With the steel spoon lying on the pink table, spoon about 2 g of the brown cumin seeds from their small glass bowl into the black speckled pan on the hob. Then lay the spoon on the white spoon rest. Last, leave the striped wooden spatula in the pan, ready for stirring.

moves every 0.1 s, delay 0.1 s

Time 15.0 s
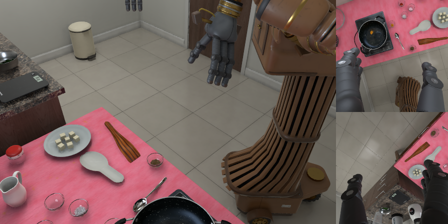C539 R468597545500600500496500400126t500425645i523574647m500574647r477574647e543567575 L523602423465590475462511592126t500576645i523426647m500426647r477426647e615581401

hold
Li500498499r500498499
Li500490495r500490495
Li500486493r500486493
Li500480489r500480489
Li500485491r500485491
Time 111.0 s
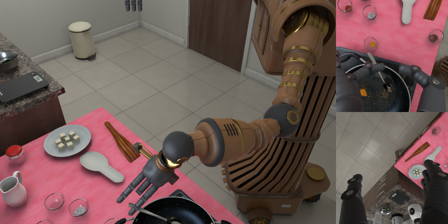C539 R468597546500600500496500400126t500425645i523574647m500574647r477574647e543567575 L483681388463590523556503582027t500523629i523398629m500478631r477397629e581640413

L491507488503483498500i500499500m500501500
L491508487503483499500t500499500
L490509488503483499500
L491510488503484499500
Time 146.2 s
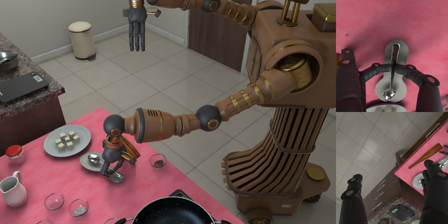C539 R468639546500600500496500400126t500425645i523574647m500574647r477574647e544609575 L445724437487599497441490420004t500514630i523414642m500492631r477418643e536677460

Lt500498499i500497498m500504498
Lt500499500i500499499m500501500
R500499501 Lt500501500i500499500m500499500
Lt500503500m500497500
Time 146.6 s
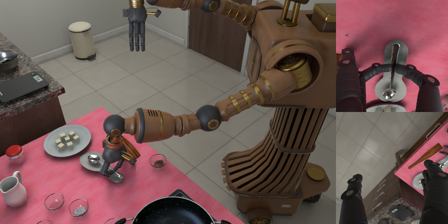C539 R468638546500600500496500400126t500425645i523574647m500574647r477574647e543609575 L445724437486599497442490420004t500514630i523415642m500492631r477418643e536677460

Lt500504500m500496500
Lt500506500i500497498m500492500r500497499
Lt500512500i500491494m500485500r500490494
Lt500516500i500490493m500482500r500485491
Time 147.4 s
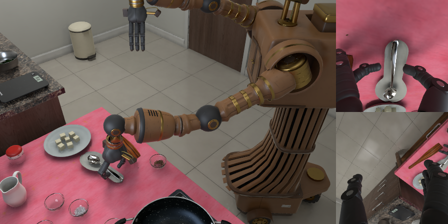C539 R468638546500600500496500400126t500425645i523574647m500574647r477574647e543609575 L445724437486599497441490420042t500531629i523403634m500471631r477400631e536677460

L500499500t500500499i500496497r500499499
L500497500i500497497r500497498
L501495500t500499500i500498498
L501491501r500498498
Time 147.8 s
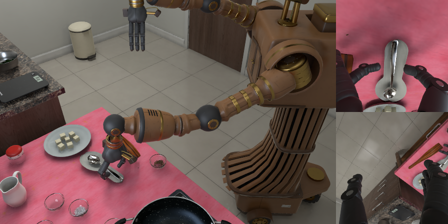C539 R468638546500600500496500400126t500425645i523574647m500574647r477574647e543609575 L445723437486599497441490420043t500532629i523399630m500470631r477398630e536677460

L502488501
L502484502
L503485503
L503490502
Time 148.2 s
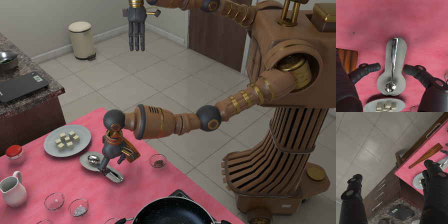C539 R468639546500600500496500400126t500425645i523574647m500574647r477574647e543609575 L446718438486599497442490420043t500531629i523398629m500470631r477397629e536677460

hold
R500500501
hold
hold
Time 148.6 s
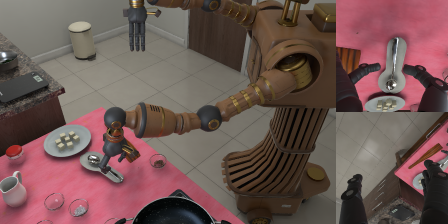C539 R468639546500600500496500400126t500425645i523574647m500574647r477574647e544608575 L446716438486599497441490420043t500531629i523397629m500470631r477397629e536677460

hold
hold
L501497505499501503500
R500500499 L501495511499503506500
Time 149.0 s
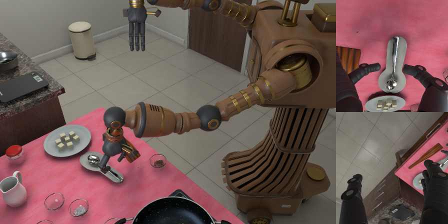C539 R468638546500600500496500400126t500425645i523574647m500574647r477574647e544608575 L446716439484599497441488420043t500531629i523397629m500470631r477397629e536679460

L502493520498504510500
L502490529497505513500
L501491536498507513500
L500493540499508510500
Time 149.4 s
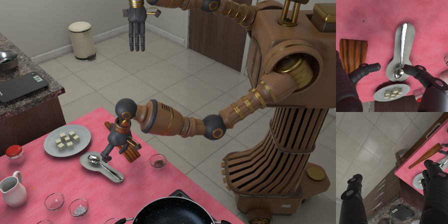C539 R468638545500600500496500400126t500425645i523574647m500574647r477574647e543609575 L446712451467594495438475426043t500531629i523397629m500470631r477397629e543692463

L498497545501508504500
L496501549502509499500
L495505548502509495500
R500499501 L495508544502508493500
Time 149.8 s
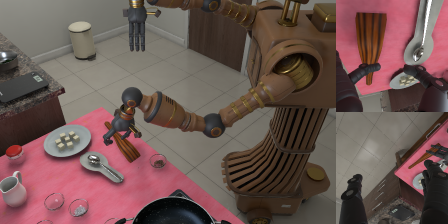C539 R468639545500600500496500400126t500425645i523574647m500574647r477574647e543609575 L445713472466594502429476434043t500531629i523397629m500470631r477397629e541695474

L495512536502507490500
L494517530501505488500
L493518525501504488500
L494517523501504488500
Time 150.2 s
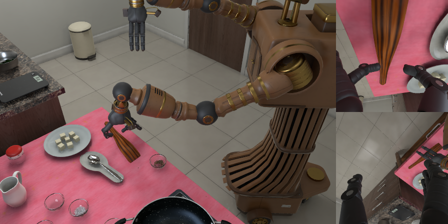C539 R468638546500600500496500400126t500425645i523574647m500574647r477574647e543609575 L443719485481598506421488439043t500531629i523397629m500470631r477397629e537689482

L496513519501503490500
L497509513500502493500
L499505507500502496500
hold
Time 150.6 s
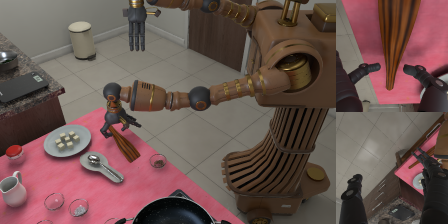C539 R468638546500600500496500400126t500425645i523574647m500574647r477574647e543609575 L441724492495600507418500443043t500531629i523397629m500470631r477397629e529673488

hold
L500499500
hold
hold
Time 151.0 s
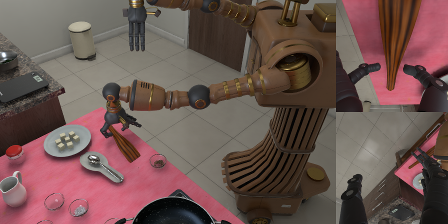C539 R468638546500600500496500400126t500425645i523574647m500574647r477574647e543609575 L441724492495600507418500443043t500531629i523397629m500470631r477397629e529673488

hold
hold
hold
L501499500
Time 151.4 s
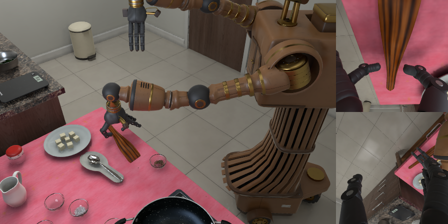C539 R468639546500600500496500400126t500425645i523574647m500574647r477574647e543609575 L441724492495600507417500444043t500531629i523397629m500470631r477397629e529673488

hold
R500500499 L500500499
hold
hold
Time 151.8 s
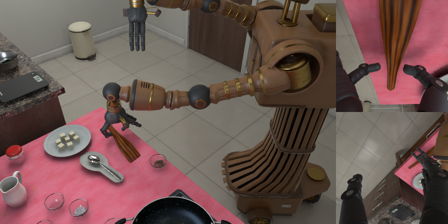C539 R468639546500600500496500400126t500425645i523574647m500574647r477574647e543610575 L441724492495600507418500443043t500531629i523397629m500470631r477397629e529673488

R501499500
hold
hold
hold
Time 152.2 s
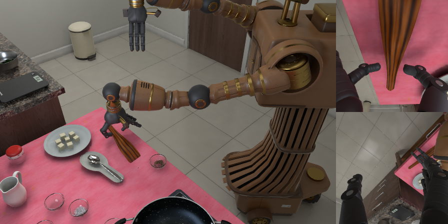C539 R468639546500600500496500400126t500425645i523574647m500574647r477574647e543610575 L441724492495600507418500443043t500531629i523397629m500470631r477397629e529673488

hold
hold
R501499501
hold
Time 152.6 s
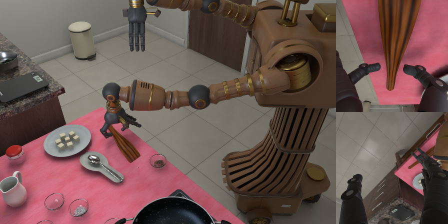C539 R468639546500600500496500400126t500425645i523574647m500574647r477574647e543609575 L441724492495600507418500443043t500531629i523397629m500470631r477397629e529673488

hold
hold
hold
hold
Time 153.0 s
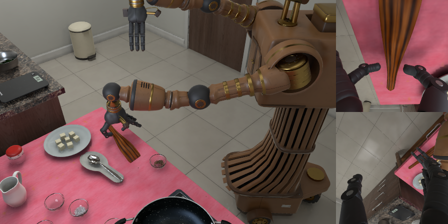C539 R468638546500600500496500400126t500425645i523574647m500574647r477574647e543609575 L441724492495600507418500443043t500531629i523397629m500470631r477397629e529673488

hold
hold
hold
hold
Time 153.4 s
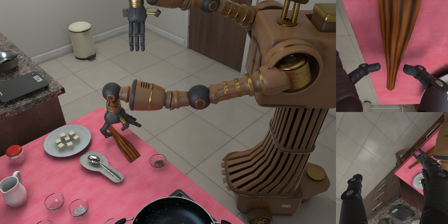C539 R468639546500600500496500400126t500425645i523574647m500574647r477574647e543609575 L441725492495600507418500443043t500531629i523397629m500470631r477397629e529673488

R501499500
R501499500 L500499500
R500500501 L499500501
hold
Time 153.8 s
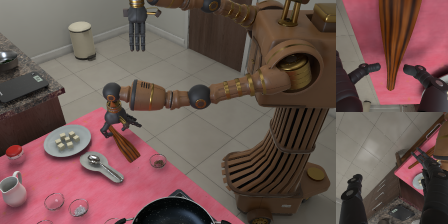C539 R468639545500600500496500400126t500425645i523574647m500574647r477574647e544608575 L441724492495600507418500443043t500531629i523397629m500470631r477397629e529673488

R500499501
hold
hold
hold
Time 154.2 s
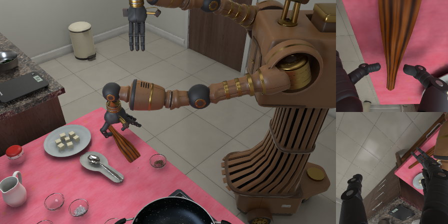C539 R468638546500600500496500400126t500425645i523574647m500574647r477574647e543609575 L441724492495600507417500443043t500531629i523397629m500470631r477397629e529672488

R501500499
hold
R501499499
hold
